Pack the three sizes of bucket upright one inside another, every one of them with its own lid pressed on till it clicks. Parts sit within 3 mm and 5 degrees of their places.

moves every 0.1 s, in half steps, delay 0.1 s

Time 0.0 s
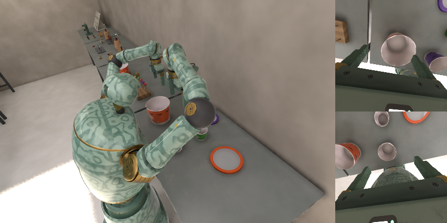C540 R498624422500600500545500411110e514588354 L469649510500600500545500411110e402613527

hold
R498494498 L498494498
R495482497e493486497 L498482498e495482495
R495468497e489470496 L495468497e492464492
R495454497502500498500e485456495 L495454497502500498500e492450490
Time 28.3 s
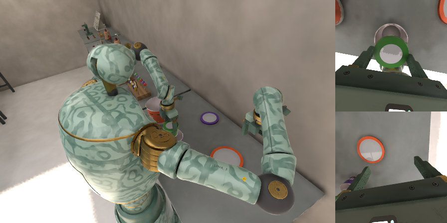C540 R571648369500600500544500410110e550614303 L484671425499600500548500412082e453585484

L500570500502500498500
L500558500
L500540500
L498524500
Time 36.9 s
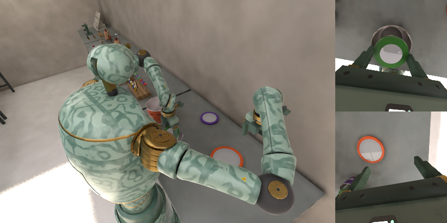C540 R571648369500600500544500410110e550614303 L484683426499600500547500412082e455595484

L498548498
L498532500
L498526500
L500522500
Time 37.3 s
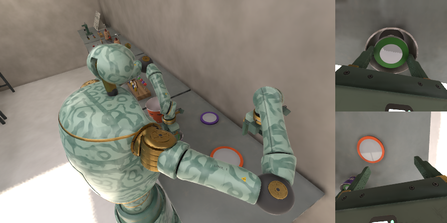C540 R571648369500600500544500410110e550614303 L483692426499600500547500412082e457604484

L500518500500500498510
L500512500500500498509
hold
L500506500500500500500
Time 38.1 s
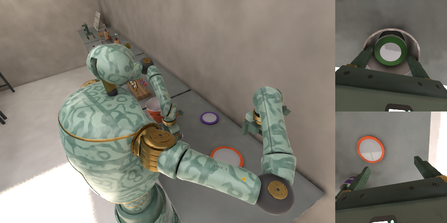C540 R571648369500600500544500410110e550614303 L484695425499600500547501412087e458606483

L500490500
L500480500
L498466500
L498454500
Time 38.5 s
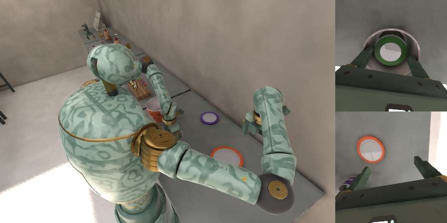C540 R571648369500600500544500410110e550614303 L484692426500600500547500412087e457605483

L498438502
L497428507
L493420516
L488418527
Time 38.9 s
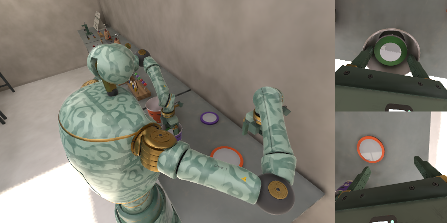C540 R571648369500600500544500410110e550614303 L483679427500600500547500412087e455595485

L485426542
L482434555
L478446566e425476541
L474456574e419488543
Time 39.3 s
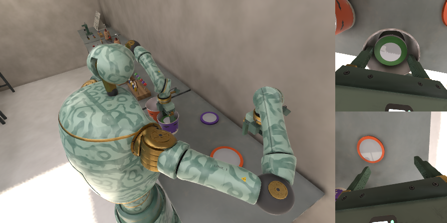C540 R571648369500600500544500410110e550614303 L480664436500600500547500412087e444583490

L473468580
L473474582
L473476582
L472476584
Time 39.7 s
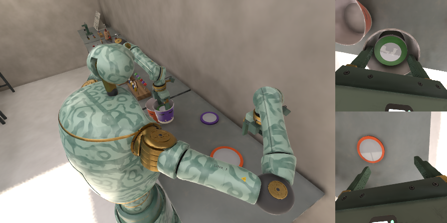C540 R571648369500600500544500410110e550614303 L475657453501600500547499412087e426582499

L472476584
L471478582
L471478582
L472480584
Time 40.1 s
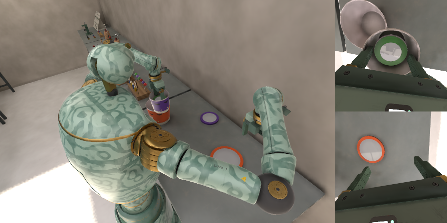C540 R571648369500600500544500410110e550614303 L469652470501600499547499412087e408583503

L472486584
L473496582
L477512571
L481526553
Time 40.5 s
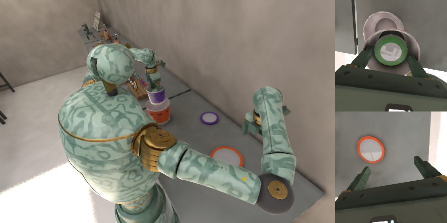C540 R571648369500600500544500410110e550614303 L463650487501600500547499412087e395587505

L489528531
L495524513
L500514502
hold
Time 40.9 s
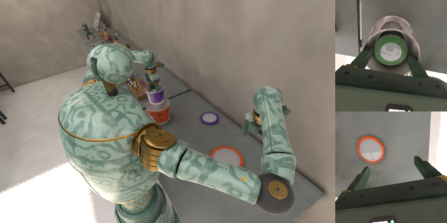C540 R571648369500600500544500410110e550614303 L461655493500600500547500412087e391591505

hold
hold
L498508500
L500518498
L500528498
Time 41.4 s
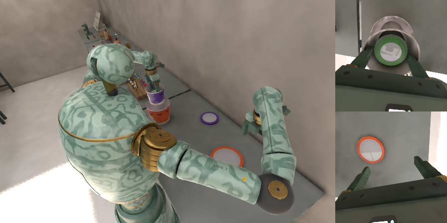C540 R571648369500600500544500410110e550614303 L462656493500600500547500412087e391592505

L499532496
L499536496
L500536498
L500534500
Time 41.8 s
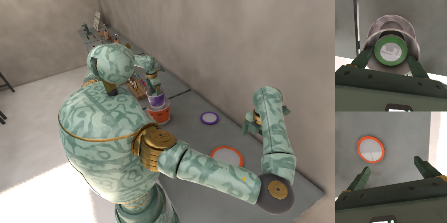C540 R571648369500600500544500410110e550614303 L462663492500600500547500412087e392595506

L500534500
L500534498
L498534498
L498534500
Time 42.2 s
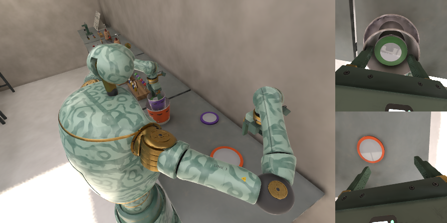C540 R571648369500600500544500410110e550614303 L462671492500600500547500412087e393598507

L500536500
L500536500
L500534500
L498534500
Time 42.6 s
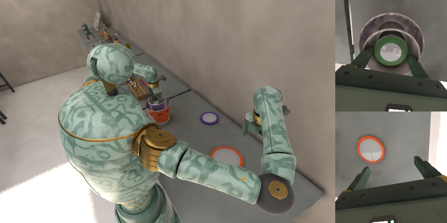C540 R571648369500600500544500410110e550614303 L462678492500600500547500412087e395602507

L498534498500500500500
L500536498
L500534500
L500530500
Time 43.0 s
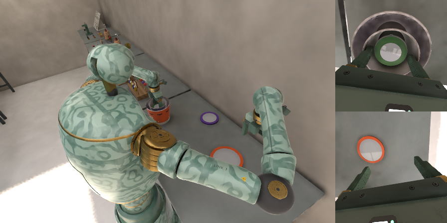C540 R571648369500600500544500410110e550614303 L462686492500600500547500412087e396606507

L500522498
L500512498
L498504500
hold
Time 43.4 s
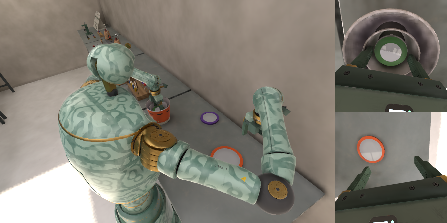C540 R571648369500600500544500410110e550614303 L462691492500600500547500412087e397608508

hold
L500504500
L500510500
L500512500
